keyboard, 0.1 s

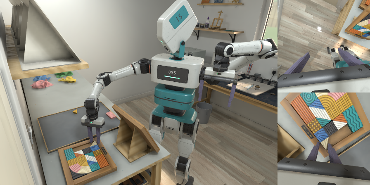R -266 751 937, 0 100 0, -97 0 23, 37. L 384 423 841, 0 100 0, -90 0 44, 128. Base. Camera 804, 0 41 91, 100 -1 0

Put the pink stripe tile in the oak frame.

R> a8 r1 w19 q3 z22
